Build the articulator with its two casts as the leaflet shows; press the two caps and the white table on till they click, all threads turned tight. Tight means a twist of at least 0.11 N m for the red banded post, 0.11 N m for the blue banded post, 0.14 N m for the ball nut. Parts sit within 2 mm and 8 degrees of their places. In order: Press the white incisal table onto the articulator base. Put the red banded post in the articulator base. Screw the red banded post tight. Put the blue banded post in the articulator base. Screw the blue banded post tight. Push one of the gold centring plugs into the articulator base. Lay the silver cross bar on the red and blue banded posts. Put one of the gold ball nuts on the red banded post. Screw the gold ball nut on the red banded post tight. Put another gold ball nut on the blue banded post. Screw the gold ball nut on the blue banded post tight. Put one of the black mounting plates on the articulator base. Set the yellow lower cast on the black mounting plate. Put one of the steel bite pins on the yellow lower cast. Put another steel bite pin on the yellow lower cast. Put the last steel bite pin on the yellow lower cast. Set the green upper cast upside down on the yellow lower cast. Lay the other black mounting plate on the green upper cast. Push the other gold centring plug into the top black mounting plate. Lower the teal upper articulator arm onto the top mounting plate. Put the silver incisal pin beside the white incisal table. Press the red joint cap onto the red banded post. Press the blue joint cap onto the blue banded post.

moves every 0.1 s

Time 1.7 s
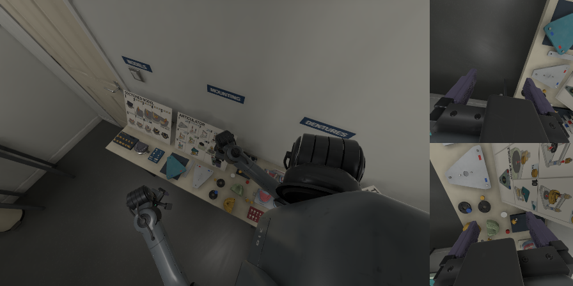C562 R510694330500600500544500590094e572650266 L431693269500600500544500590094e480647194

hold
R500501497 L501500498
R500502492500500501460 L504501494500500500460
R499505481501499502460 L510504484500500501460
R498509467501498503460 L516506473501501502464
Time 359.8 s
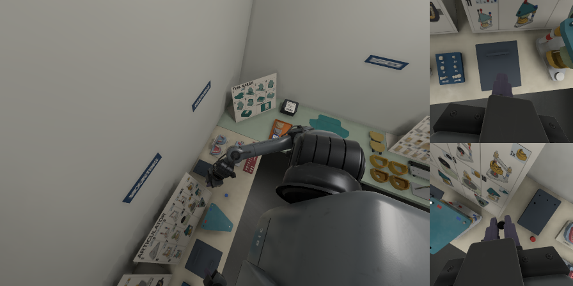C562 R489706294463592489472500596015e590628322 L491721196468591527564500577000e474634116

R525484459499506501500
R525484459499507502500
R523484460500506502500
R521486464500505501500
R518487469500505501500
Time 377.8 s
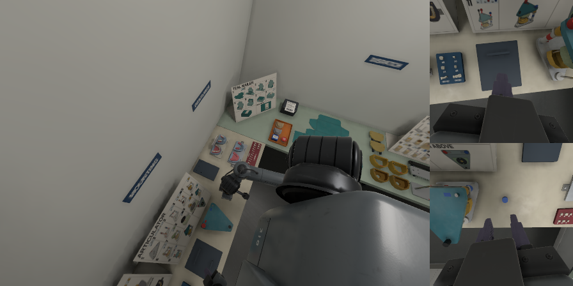C562 R517716284500600499526500597036e595642275 L491721196468591527564500577000e474634116

R507533509
R503541504
R501547501
R501547500
R500543500
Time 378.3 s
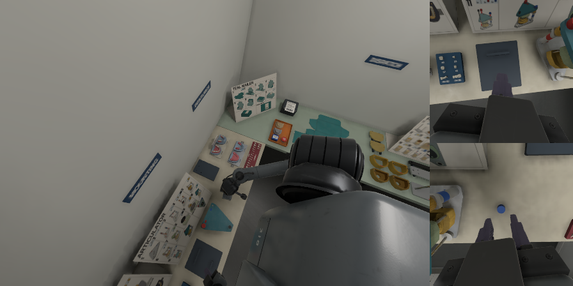C562 R519739286501600500526500597036e594639301 L491721196468591527564500577000e474634116

R500531500
R500516499
R500507499
R500503500
hold
hold
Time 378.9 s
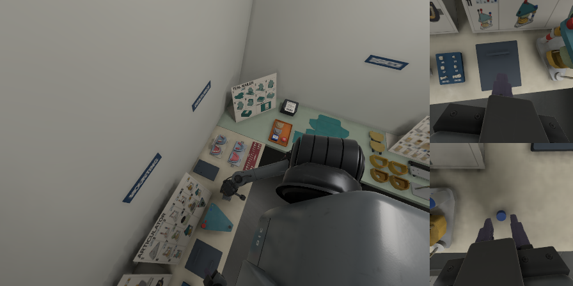C562 R519747286500600500525500597036e590640302 L491721196468591527564500577000e474634116

R500502499
R499504499
R499508499
R500512500
R501512500
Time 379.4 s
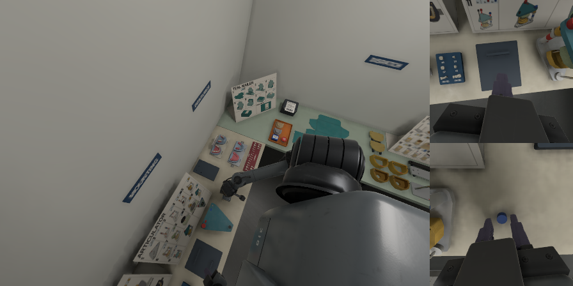C562 R518750285500600500525500597036e588641302 L491721196468591527564500577000e474634116

R500511500
R500508500
R500504500
hold
hold
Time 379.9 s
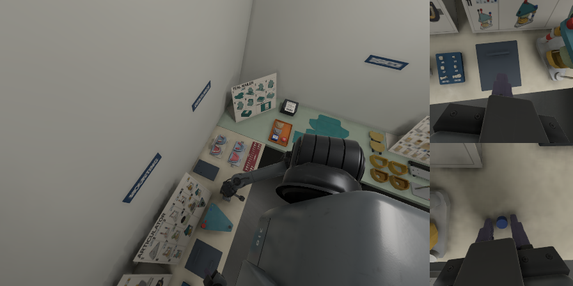C562 R518754285500600500526500597036e586642301 L491721196468591527564500577000e474634116

R500500500500500500464
R500500500
hold
hold
hold
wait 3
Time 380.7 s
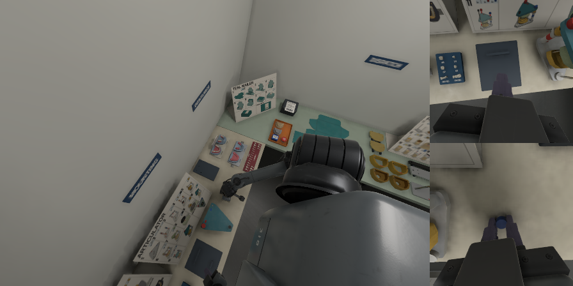C562 R518754285500600500526500597021e586642301 L491721196468591527564500577000e474634116

R500497500
R500493500
R500484500
R500473500
R500461500
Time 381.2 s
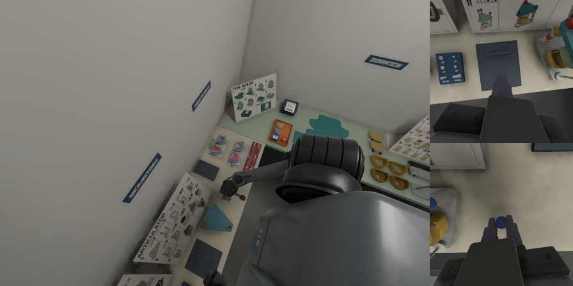C562 R518744285500600500525500597021e590640302 L491721196468591527564500577000e474634116

R499455498
R493457494500499499500
R485463488500498499500
R475471480500498500500
R468478473500497500500
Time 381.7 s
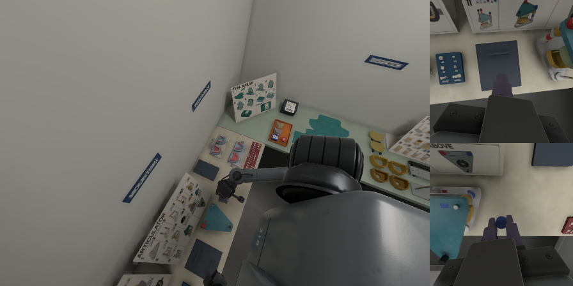C562 R510724279500600500523500597021e593642291 L491721196468591527564500577000e474634116

R464481471500496499500
R465484472500496500500
R474491478
R484497486500499500500
R492501493500499500500
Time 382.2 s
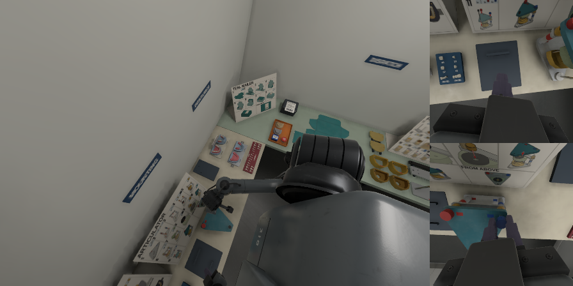C562 R496718267500600500518500598021e580649279 L491721196468591527564500577000e474634116

R497502497
hold
R500501500
hold
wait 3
R501501501
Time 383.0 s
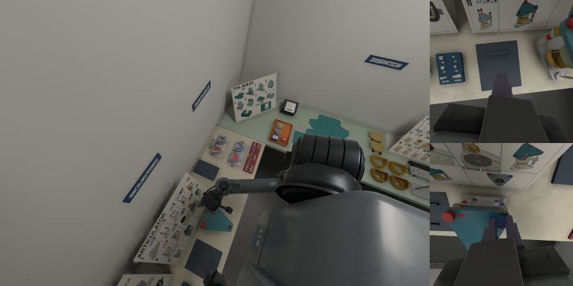C562 R496719267500600500518500598021e579649281 L491721196468591527564500577000e474634116

R501502501
R501503501
R501504501
R501505501
R500505500
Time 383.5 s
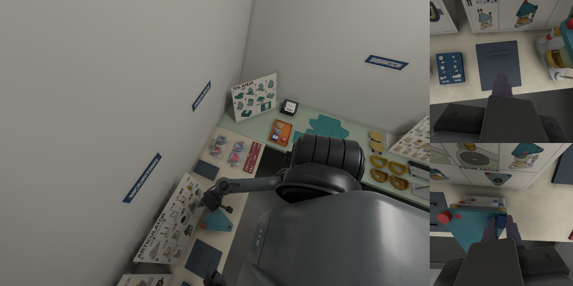C562 R496721267500600500518500598021e579649283 L491721196468591527564500577000e474634116

R500506500
R499506500
R500506500
R500507500
R500507500
hold
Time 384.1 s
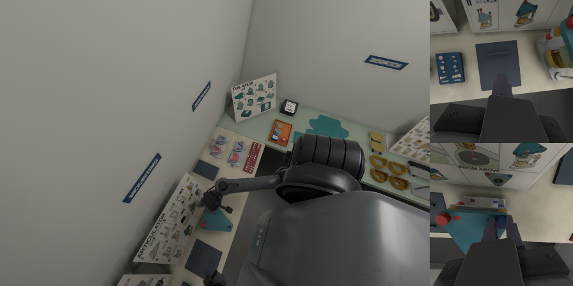C562 R495722268500600500518500598021e577649285 L489721197468591527565500576000e472633116

hold
R500505500
R500504500
R500501500
R500499500
R500498500
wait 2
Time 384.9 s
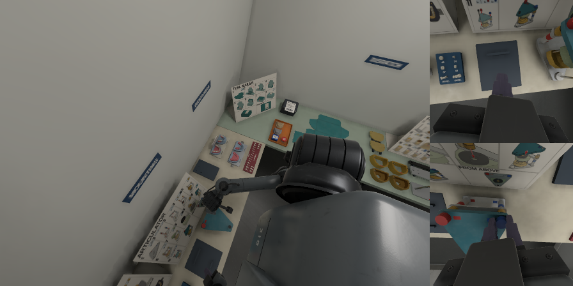C562 R496722267500600500518500598021e579649285 L491721196468591527564500577000e474634116

hold
hold
hold
hold
R500501499
R500502499
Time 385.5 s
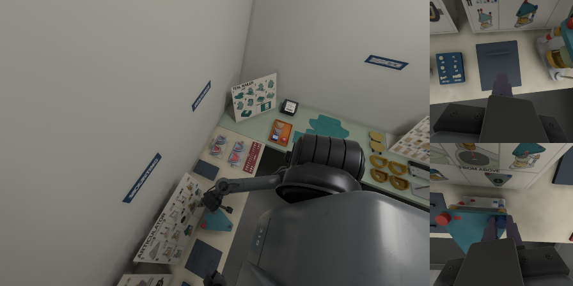C562 R496722267500600500518500598021e579649285 L491721196468591527564500577000e474634116

hold
R500501500500500500511
hold
hold
hold
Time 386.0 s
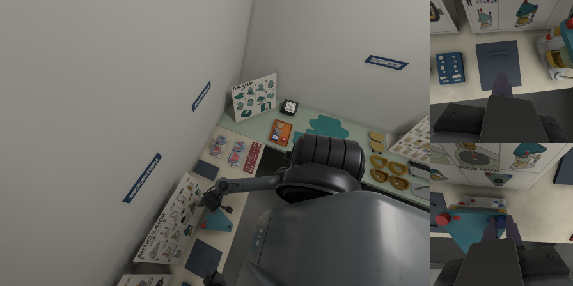C562 R496722267500600500518500598026e579649285 L491721196468591527564500577000e474634116

R500501500
hold
hold
R500498500
R500494500
